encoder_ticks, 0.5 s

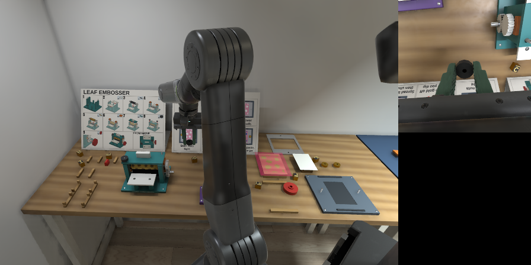R joints 16 24 89 0 67 -154, 465 -186 171, 0 -1 -100, 67 74 -1, 26. Torso joints 438. Base. Camera -102 252 693, 63 -54 -56, -65 -76 0
2231,2319,3064,2044,2809,299,26,438,0,0,2048

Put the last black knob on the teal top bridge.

2092,2346,3024,2049,2821,210,16,438,0,0,2048
